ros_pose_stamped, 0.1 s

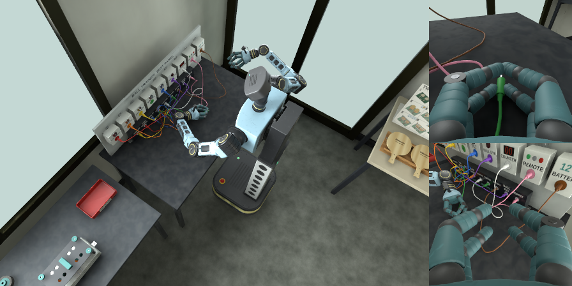R 418 -338 254, 68 61 -41, 67 -75 0, 21, tips 19 -19 131, 19 19 131, -19 19 131, -19 -20 131. L 427 -66 27, -36 -88 -31, -93 38 0, 0, tips 19 8 126, 19 -2 123, -19 -11 129, -19 11 129. Base. Camera -211 853 1731, 23 -39 -89, -83 -56 3
right_pose: {position: {x: 0.4181, y: -0.3376, z: 0.2537}, orientation: {x: -0.784, y: -0.298, z: -0.509, w: 0.195}}
right_gripper: {position: 0.0214}
right_thumb: {thumb_x: 0.0186, thumb_y: -0.0187, thumb_z: 0.1308}
right_index: {index_x: 0.0186, index_y: 0.0189, index_z: 0.1313}
right_middle: {middle_x: -0.0186, middle_y: 0.0191, middle_z: 0.1309}
right_ring: {ring_x: -0.0186, ring_y: -0.0196, ring_z: 0.1308}
left_pose: {position: {x: 0.4266, y: -0.0661, z: 0.0269}, orientation: {x: 0.452, y: -0.672, z: 0.327, w: 0.487}}
left_gripper: {position: 0.0000}
left_thumb: {thumb_x: 0.0186, thumb_y: 0.0075, thumb_z: 0.1257}
left_index: {index_x: 0.0186, index_y: -0.0022, index_z: 0.1234}
left_middle: {middle_x: -0.0186, middle_y: -0.0106, middle_z: 0.1288}
left_ring: {ring_x: -0.0186, ring_y: 0.0115, ring_z: 0.1292}
base: {forward: 0.0000, left: 0.0000, turn_left: 0.000}

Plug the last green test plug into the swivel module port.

right_pose: {position: {x: 0.4182, y: -0.3375, z: 0.2538}, orientation: {x: -0.784, y: -0.298, z: -0.509, w: 0.195}}
right_middle: {middle_x: -0.0186, middle_y: 0.0191, middle_z: 0.1310}
right_ring: {ring_x: -0.0186, ring_y: -0.0203, ring_z: 0.1308}
left_pose: {position: {x: 0.4265, y: -0.0660, z: 0.0262}, orientation: {x: 0.453, y: -0.672, z: 0.327, w: 0.487}}
left_thumb: {thumb_x: 0.0186, thumb_y: 0.0127, thumb_z: 0.1283}
left_index: {index_x: 0.0186, index_y: -0.0090, index_z: 0.1260}
left_middle: {middle_x: -0.0186, middle_y: -0.0027, middle_z: 0.1253}
left_ring: {ring_x: -0.0186, ring_y: 0.0030, ring_z: 0.1258}
